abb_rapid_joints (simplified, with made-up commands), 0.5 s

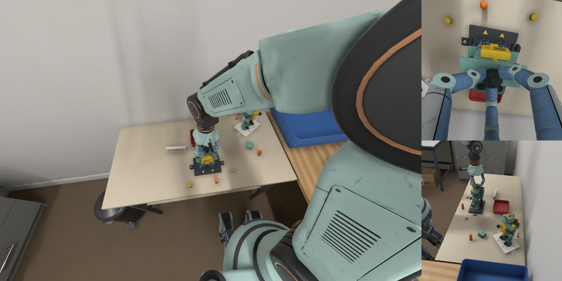R joints -31 10 119 -6 43 -39, 326 206 184, 0 1 -100, 27 96 1, 21, tips 0 -17 146, 17 9 146, -16 9 145. Torso joints 251. Base. Camera 43 205 705, 53 -3 -85, -6 -100 0
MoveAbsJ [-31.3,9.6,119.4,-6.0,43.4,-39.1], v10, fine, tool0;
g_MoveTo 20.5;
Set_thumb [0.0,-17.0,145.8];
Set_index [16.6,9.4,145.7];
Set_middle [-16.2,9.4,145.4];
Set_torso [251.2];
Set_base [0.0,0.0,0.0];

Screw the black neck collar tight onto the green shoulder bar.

MoveAbsJ [-31.5,9.5,119.7,-6.0,43.0,21.5], v10, fine, tool0;
g_MoveTo 5.9;
Set_thumb [0.0,-3.4,139.3];
Set_index [-2.9,-1.2,135.0];
Set_middle [1.4,0.2,135.8];
